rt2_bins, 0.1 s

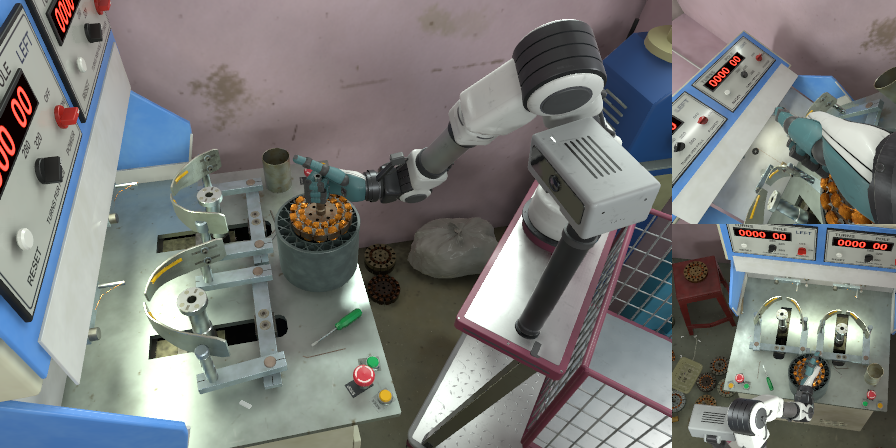R 704 317 240, 16 99 2, 99 -16 0, 0, tips 64 96 80, 23 44 56, 5 44 53, -12 43 52. Camera 283 829 877, 38 -57 -73, -83 -56 0

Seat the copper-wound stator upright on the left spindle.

0 128 128 129 128 128 128 255 128 128 128 128 128 128 128 128 128 128 128 127
